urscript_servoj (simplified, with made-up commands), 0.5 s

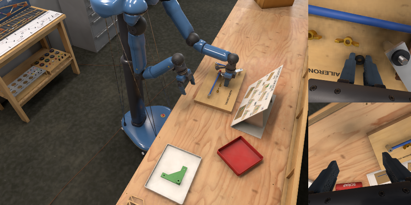R joints 0 -7 140 0 -112 18, 411 -215 169, 35 0 -93, 28 95 10, 94. L joints -17 37 56 0 -93 13, 624 51 43, 0 0 -100, 6 100 0, 21. Torso joints 838. Base. Camera 689 -1324 1286, -29 61 -74, 92 39 -3
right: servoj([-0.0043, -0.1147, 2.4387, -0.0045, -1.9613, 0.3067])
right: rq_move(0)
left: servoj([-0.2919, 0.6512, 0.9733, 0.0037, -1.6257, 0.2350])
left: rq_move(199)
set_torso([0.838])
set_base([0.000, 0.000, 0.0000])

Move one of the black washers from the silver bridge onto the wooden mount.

left: servoj([-0.2921, 0.6521, 0.9711, 0.0033, -1.6249, 0.2351])
left: rq_move(163)
